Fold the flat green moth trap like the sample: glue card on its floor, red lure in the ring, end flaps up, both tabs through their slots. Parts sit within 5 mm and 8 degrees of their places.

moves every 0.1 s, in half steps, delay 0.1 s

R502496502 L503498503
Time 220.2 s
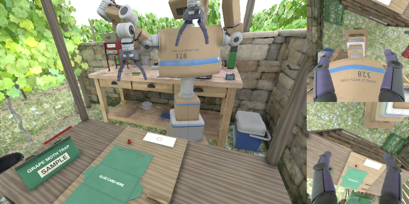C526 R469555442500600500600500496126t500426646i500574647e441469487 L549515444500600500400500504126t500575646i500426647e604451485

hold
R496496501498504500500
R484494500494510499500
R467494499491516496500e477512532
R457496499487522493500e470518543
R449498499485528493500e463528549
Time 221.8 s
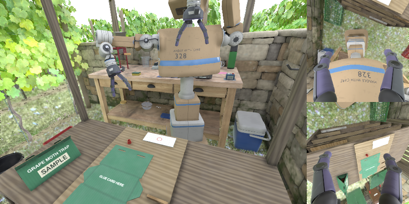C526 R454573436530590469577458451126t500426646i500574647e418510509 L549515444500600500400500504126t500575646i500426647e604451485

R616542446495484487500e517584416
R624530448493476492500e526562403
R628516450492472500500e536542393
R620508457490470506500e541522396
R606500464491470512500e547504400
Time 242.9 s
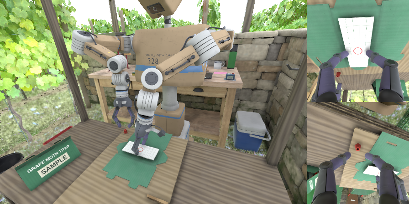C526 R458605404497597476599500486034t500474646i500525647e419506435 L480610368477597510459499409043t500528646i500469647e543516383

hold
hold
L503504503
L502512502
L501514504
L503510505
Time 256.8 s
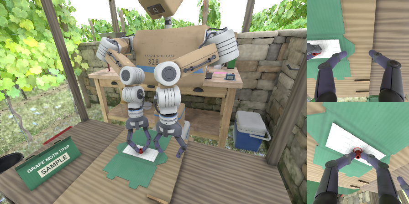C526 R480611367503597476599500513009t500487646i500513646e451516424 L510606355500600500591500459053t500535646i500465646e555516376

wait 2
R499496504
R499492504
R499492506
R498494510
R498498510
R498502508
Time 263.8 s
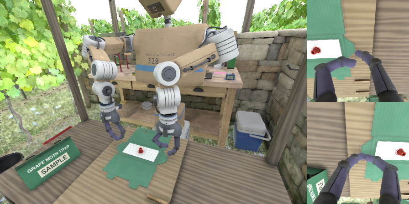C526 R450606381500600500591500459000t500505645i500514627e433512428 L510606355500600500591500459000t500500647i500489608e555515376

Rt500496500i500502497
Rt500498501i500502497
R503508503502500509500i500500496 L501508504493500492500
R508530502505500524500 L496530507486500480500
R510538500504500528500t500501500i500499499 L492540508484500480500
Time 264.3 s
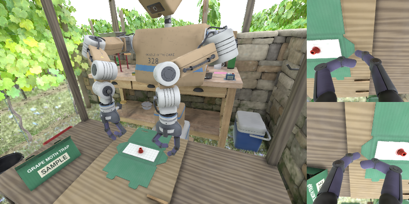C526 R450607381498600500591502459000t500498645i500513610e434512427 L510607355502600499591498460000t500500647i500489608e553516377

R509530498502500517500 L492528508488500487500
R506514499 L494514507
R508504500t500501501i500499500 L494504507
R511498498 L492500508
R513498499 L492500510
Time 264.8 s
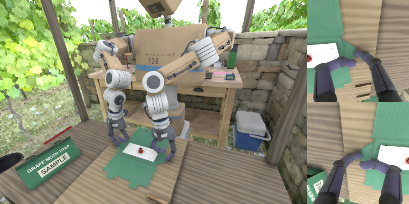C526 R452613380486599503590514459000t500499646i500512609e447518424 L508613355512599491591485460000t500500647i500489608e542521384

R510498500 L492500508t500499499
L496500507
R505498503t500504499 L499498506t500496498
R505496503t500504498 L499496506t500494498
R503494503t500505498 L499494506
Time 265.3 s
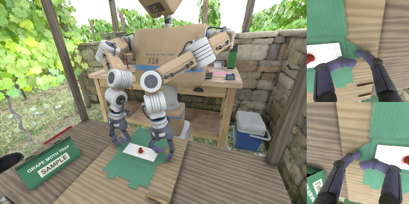C526 R453613380485599502590514459000t500497648i500511608e449518424 L506613356513599491591485460000t500504647i500489608e541521385

R503492503t500506497 L499492506t500493497
R505490503 L499490506t500492496
R505486503t500508496 L499486506
R508484502 L498486508t500491495
R508484500t500509495 L496484509
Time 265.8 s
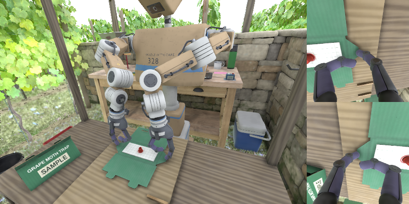C526 R454612380485599503590515459000t500496648i500511608e449518424 L506612356513599491591485460000t500503648i500489608e541520385

R510486500t500510494 L494484509t500490495
R510486500t500511494 L492484508t500489494
R510490500t500511494 L492490508t500489494
R510494502t500511494 Lt500489494
R505500503495500493500t500511494 L499500506504502509500t500489494
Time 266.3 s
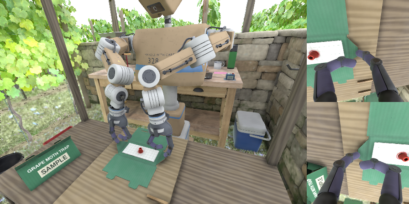C526 R454609379485599503590515459000t500497647i500511608e450516424 L505609357513599491591485460000t500502647i500489608e540519385

R499506506492500482500t500511494 L505504503508502518500t500488494
R494508509490498473500t500511494 L510508500513500525500
R492508510488498471500t500512494 L513508499514500530500t500488494
R487506512486500470500 L517506498513500532500t500489494
R483506513486500470500 L521506497512502529500
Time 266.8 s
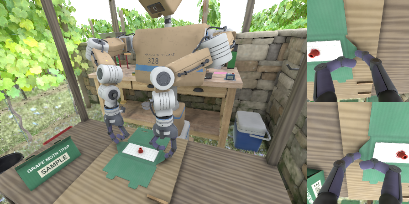C526 R452610380499600497591500459000t500501645i500511608e434515427 L507610356499600497592500460000t500500646i500489608e554519376

R485504511489500475500t500507496 L519504496511502525500
R492502508t500504498 Lt500496497
Rt500497502 Lt500504502
Rt500492504 Lt500508505
Rt500492504 Lt500509505
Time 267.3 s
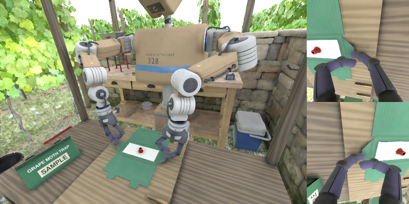C526 R450612381514598490590483460000t500509642i500511608e420517433 L510611355483598504590517459000t500491641i500489608e568521371

R502498502502498498500t500494503 L502500502502498498500
R502500500505498497500 L499502504507498497500
R506502499505498497500 L494502507507500497500
R509500496 L490500508
R511496498 L492498508
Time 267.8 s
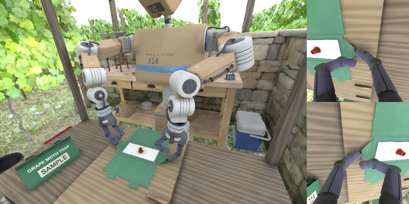C526 R450612381516598493590483460000t500500646i500511608e422518433 L509612355484598507590517460000t500500646i500489608e566521372

R510492500 L496492507
R508488500498500498500 L496488507502500502500
R506484499495500493500 L495484505504500509500
R508482500494500490500t500503499 L492482507504500511500t500498499
R511482498496500491500 L492482508504500509500t500496499
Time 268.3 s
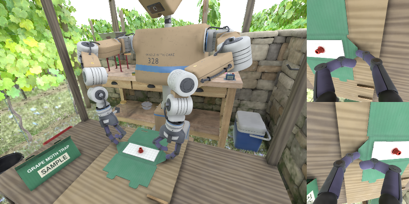C526 R452610380518598492590480461000t500497647i500511608e422517432 L508611356482598508590520461000t500503647i500489608e566521372

R513484497t500505498 L488482510t500495498
R517486498t500506497e512490492 L485484511t500493497
R519488496t500507497 L483488513
R522492495t500507497 L481494512t500492496
R516496493t500502499 L484496509t500498499
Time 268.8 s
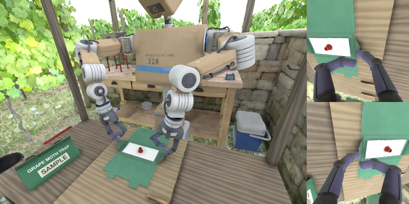C526 R455607379522597490589476461000t500500646i500511608e422515433 L505607358478597510589524461000t500500646i500489608e566520372

R517500496t500498501 L485498511t500502501
R517504498 L487504512
R515506497 L490508510
R515508495 L490508508
R515508495t500499500 L488508510
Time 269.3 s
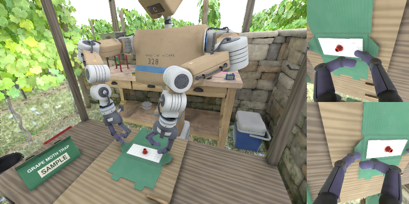C526 R459608377522597490589476461000t500501646i500511608e425516431 L500608359478597510589524461000t500499646i500489608e563521373

R515510497 L488510510
R513510499 L490510508
R508508500 L492508507
R504504501
hold
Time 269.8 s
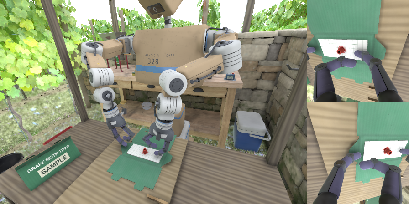C526 R462611376522597490589476461000t500500646i500511608e429519429 L497611361478597510589524461000t500499646i500489608e559523374

hold
hold
hold
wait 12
R499494506 L505496503493498503500
R492490508 L514494501482498508500
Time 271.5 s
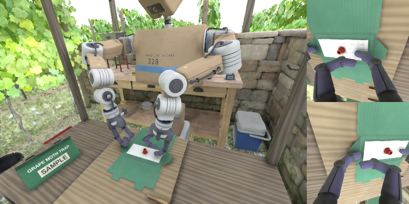C526 R463611376522597490589476461000t500500646i500511608e429519429 L497611361478597510589524461000t500499646i500489608e559523374

R483490511 L523494497473496512500
R477498513 L529498496466496517500e574502480
R472504516 L531504497463496518500
R472508516 L529508496466496517500
R481506512 L521506497477496511500
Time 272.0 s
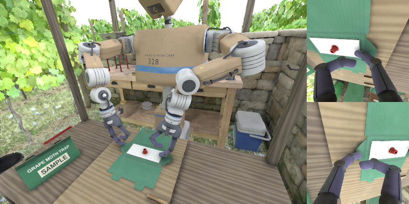C526 R457611378522597490589476461000t500500646i500511608e424518431 L503611359467593483587524457000t500499646i500489608e574524370

R490504508 L513502499489498506500
L504498501
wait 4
L500498502
hold
L500496502
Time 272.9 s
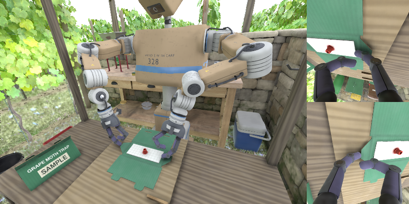C526 R455612379522597490589476461000t500500646i500511608e422519432 L505612358464590476587523457000t500499646i500489608e580526370

L500496502
hold
L502496502
R499494504502500502500 L502486502
R499490506503500507500 L502474500
R498488508504500509500 L507464497509502496500
R496490507504500509500 L516464493519502488500
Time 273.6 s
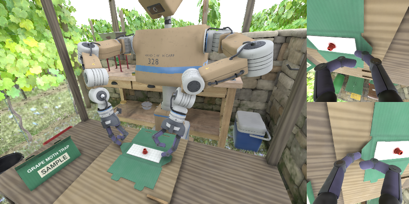C526 R455611379519598492590479461000t500500646i500511608e423518432 L505609358464590476587523457000t500499646i500489608e580525370

R497492505 L530474486525502479500
L543488481524502473500
L543500481524502477500
R501498504 L536510483524502483500
L521520490523502489500
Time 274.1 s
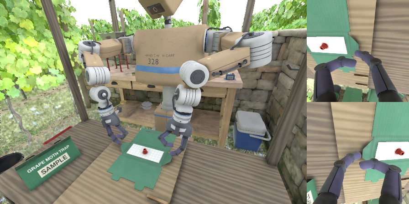C526 R454611380516598493590482461000t500500646i500511608e425517431 L514606354480598497590517460000t500499646i500489608e577518369

L507526497516502491500
L497516503507500495500
L499506504502500498500
hold
hold
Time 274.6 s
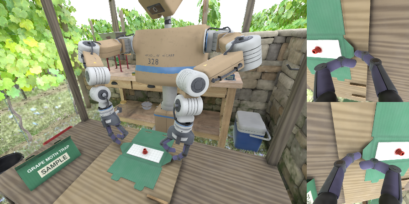C526 R454611380516598493590482461000t500500646i500511608e425517431 L515611353484599507590517460000t500499646i500489608e571520370

R504502499 L497502503
R507506497 L493506505
R511506496 L488504508
R513500497 L488500508
R511494498 L492494507
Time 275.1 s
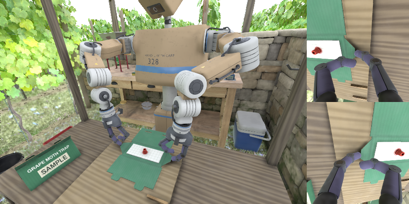C526 R456612379516598493590482461000t500500646i500511608e426518430 L513612354484599507590517460000t500500646i500489608e570521371

R508490500 L494490507500500502500
R508486500497500495500 L494486507503500507500
R508484500494500490500t500503499 L495486505504500509500
R506488501t500504499 L497490505
R503494503499500496500 L497494505501500504500t500497499
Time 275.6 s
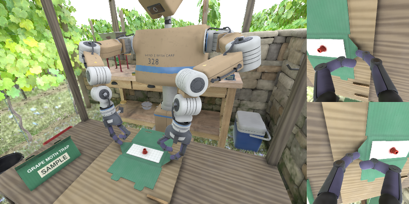C526 R457610378520598491589478461000t500498647i500511608e425517431 L512610354481598509590521461000t500502647i500489608e571521371

Rt500505498 Lt500496498
Lt500495498
L499498504t500494497
Rt500505498
Lt500494497
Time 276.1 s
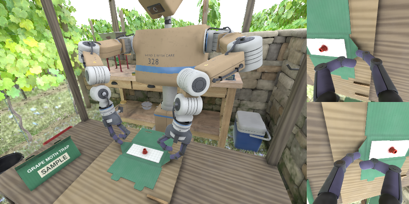C526 R457609378520598491589478461000t500499647i500511608e425517431 L512610354480598509589522461000t500502647i500489608e572521370

Rt500505498 Lt500494497
Lt500493497
hold
Rt500504498
Lt500494497
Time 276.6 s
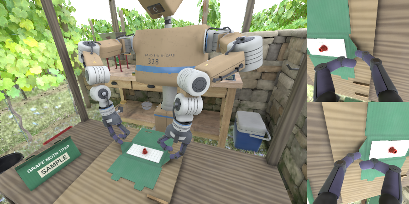C526 R457609378520598491589478461000t500500646i500511608e425517431 L512609354480598509589522461000t500500646i500489608e572521370

hold
hold
hold
hold
Lt500495498
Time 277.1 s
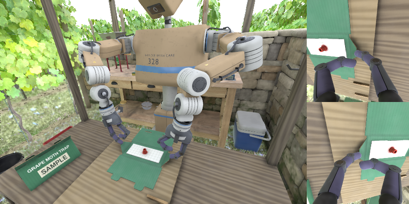C526 R457609378520598491589478461000t500501646i500511608e425517431 L512609354480598509589522461000t500499646i500489608e572521370

Rt500503498 L497498505
R508496502498500498500 L494494507502502502500
R512492501 L490492510
R516490500498500498500 L485490511502500502500t500496499
R519490498498500498500t500502500 L485490513t500497499
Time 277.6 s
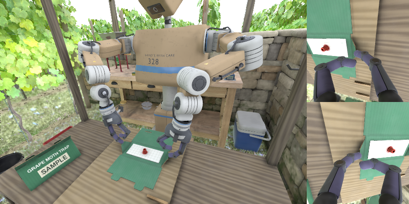C526 R458608378521597490589477460000t500501645i500511608e424517431 L511608355479597509589523461000t500498645i500489608e572521370

R519492496t500501500 L485494513t500499500
R519494496 L485496513
R517498496t500499501 L485498511t500502501
R517502498t500498501 L485500511
R517506498t500498502 L485504511t500503502
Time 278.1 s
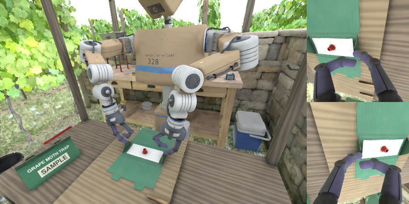C526 R463607376522597490589476461000t500503645i500511608e427517430 L507607357478597510589524461000t500496644i500489608e569520371

R515508497t500497502 L485508511t500504502
R515508497 L488510510
R515508495t500498501 L488508510t500503501
R513510497 L488510510
R511512498 L490512508
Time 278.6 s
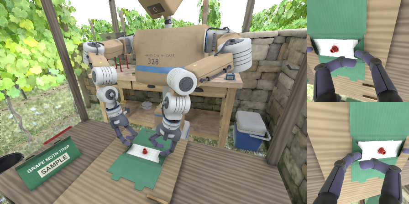C526 R467610374522597490589476461000t500500647i500511608e431519428 L503610358478597510589524461000t500500647i500489608e565522372

R506508499
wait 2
Rt500500499
hold
Lt500499500
hold
Rt500501500
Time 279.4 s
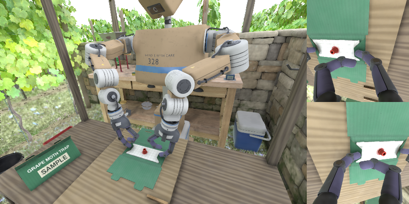C526 R468611374522597490589476461000t500499646i500511608e433520428 L502611359478597510589524461000t500500646i500489608e564523373

hold
Rt500501501
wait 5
Lt500499499
hold
R501498504 L502498502498500502500
R494494507 L508496502489498506500
R488492510t500499500 L516492500477498511500e555496483
R479494514 L525494497468496515500t500500501
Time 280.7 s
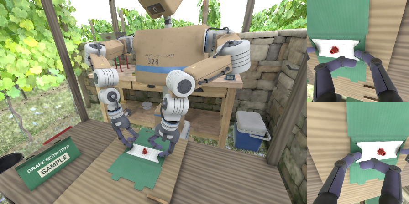C526 R467611374522597490589476461000t500501646i500511608e432520428 L502611359477597507589524461000t500499645i500489608e566523372

R474500517e482492508 L532500495463496518500t500501501
R474506517e484498507 L529508496466496517500
R476508515 L526508495470496514500
R485506511 L516506500484496509500
hold
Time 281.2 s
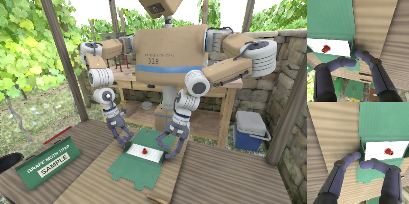C526 R461612377522597490589476461000t500500646i500511608e427519430 L509612356465591478587523457000t500500646i500489608e583525369

hold
hold
hold
hold
R506498499 L493498505
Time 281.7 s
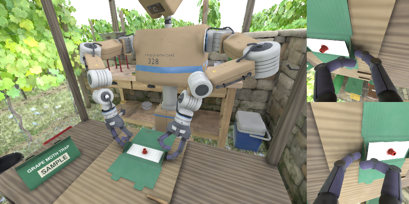C526 R460612377522597490589476461000t500500646i500511608e426519430 L510612356463590476587524457000t500500646i500489608e585526370

R513498497 L486498509
R515500497 L483498511
R512498501 L488498508498500500500
R508498508500504500500t500501500 L488498499498504500500
R509496516500506498500 L488498491496508499500
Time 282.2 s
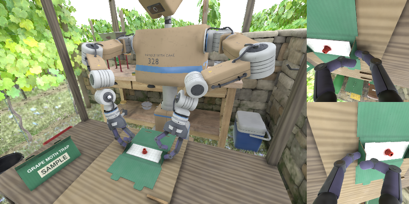C526 R463613376522597490589476460000t500499647i500511608e428520429 L507613357464590475587523457000t500501647i500489608e582527370

R512498527502510498500t500502499 L482498482497510497500
R517498534504514499500 L475498476495514497500t500498499
R522498540504518499500t500503498 L465496474493518496500
R528498541505522497500 L457496472491520496500t500497499
R536498539505522497500 L450496475491520494500
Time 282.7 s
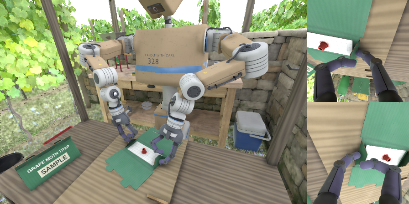C526 R467612384521597490583476449000t500498647i500511608e424520431 L501613351463590476582518446000t500502647i500489608e577526370

R541498536505524497500t500504498 L446496478491522494500t500496498
R547498529505524497500 L442496483491522496500
R550498523505524495500 L439496489491522496500
R552498516505522497500 L439496497491522496500t500496498
R547498508505522497500 L442496504491520494500t500495498
